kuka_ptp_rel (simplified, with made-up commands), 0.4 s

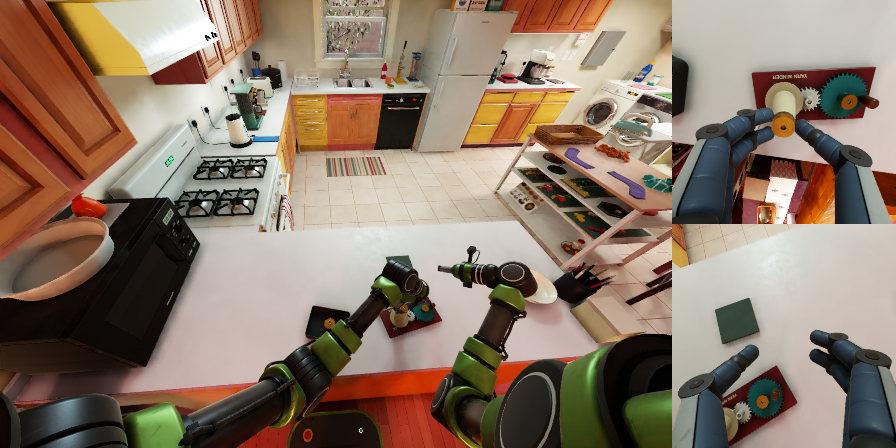R joints 42 8 106 54 -100 66, 545 -451 1103, 57 -12 -82, -24 -97 -2, 56, tips 0 -37 145, 12 37 147, -12 36 147. L joints -50 27 75 22 -70 144, 448 -262 1040, 0 1 -100, 9 -100 -1, 21, tips 0 20 145, 12 -20 146, -12 -17 146. Torso joints 800. Base. Camera 129 7 1808, 69 -5 -72, -6 -100 1

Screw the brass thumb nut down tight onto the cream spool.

R: PTP_REL {A1 0.07, A2 -0.03, A3 0.04, A4 0.05, A5 -0.05, A6 -0.03}
R: GRIP(56.2)
L: PTP_REL {A1 -1.33, A2 -0.99, A3 1.49, A4 -8.35, A5 2.68, A6 13.70}
L: GRIP(25.4)
L: SET_thumb({thumb_x 0.0, thumb_y 1.1, thumb_z 0.1})
L: SET_middle({middle_x 0.0, middle_y -1.2, middle_z 0.4})
